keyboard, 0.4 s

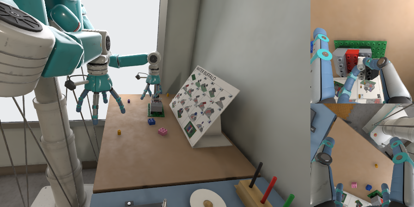R -164 274 515, 0 100 1, -5 -1 100, 126, tips 0 -73 123, 72 0 123, 0 72 123, -72 0 123. L 8 385 936, 1 100 -4, -73 3 68, 10, tips 0 11 122, 85 0 118, 0 -13 123, -76 0 121. Base. Camera 478, 3 42 91, 100 -6 0

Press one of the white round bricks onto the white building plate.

L> z13 thumb 0 10 1 index 2 0 -2 middle 0 -9 1 ring -6 0 -3
